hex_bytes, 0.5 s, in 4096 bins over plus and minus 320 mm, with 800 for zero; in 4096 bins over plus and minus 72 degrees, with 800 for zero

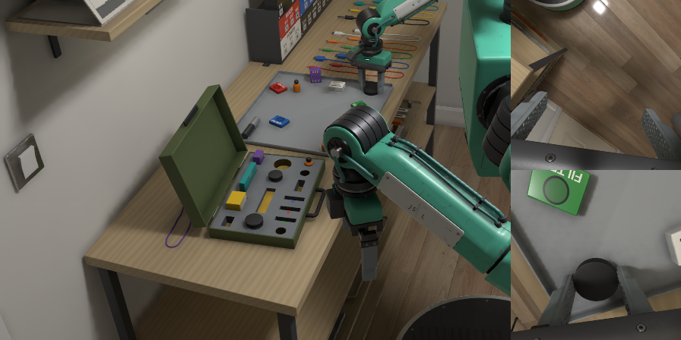R 241 1099 1889, 1 100 -1, -82 1 57, 49. L 86 774 840, 1 100 0, 14 0 -99, 110. Base. Camera 1118, -6 59 81, 99 10 0

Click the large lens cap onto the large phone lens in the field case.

9507A06A5800800800A5E8037FF7FF800800800000800800800
